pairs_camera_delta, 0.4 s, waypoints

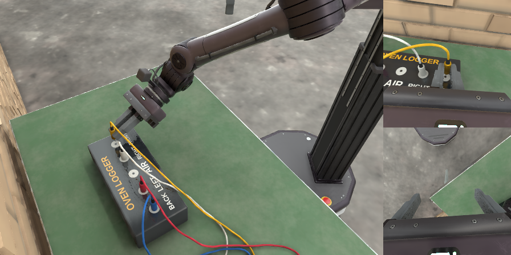R 102 -356 862, 0 67 74, -4 74 -67, 110. L -188 10 775, -73 68 -5, -59 -59 55, 11. Camera 683, 0 -68 -74

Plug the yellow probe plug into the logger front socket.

R: position x=+0 y=+1 z=+0 rotation rx=+0.0 ry=-0.1 rz=-0.1 | L: position x=+1 y=+5 z=+4 grip=-11
